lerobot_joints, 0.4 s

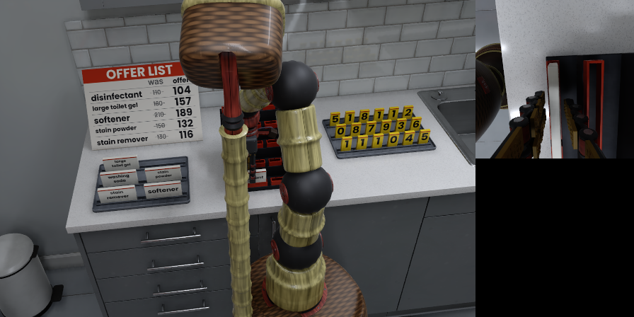R joints 10 -8 25 115 1 48 -79, 436 -68 70, 0 1 -100, 93 -36 0, 26. Torso joints 150. Base. Camera -664 486 1142, 70 -33 -63, -45 -89 -3
{"j1.pos": 9.9, "j2.pos": -8.1, "j3.pos": 24.9, "j4.pos": 115.3, "j5.pos": 0.6, "j6.pos": 47.6, "j7.pos": -79.5, "grip.pos": 20, "t1.pos": 150.0, "forward.pos": 0.0, "left.pos": 0.0, "turn_left.pos": 0.0}

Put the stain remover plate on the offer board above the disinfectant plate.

{"j1.pos": 9.9, "j2.pos": -9.2, "j3.pos": 23.1, "j4.pos": 114.6, "j5.pos": 0.6, "j6.pos": 51.1, "j7.pos": -79.4, "grip.pos": 20, "t1.pos": 150.0, "forward.pos": 0.2, "left.pos": -0.1, "turn_left.pos": 0.0}
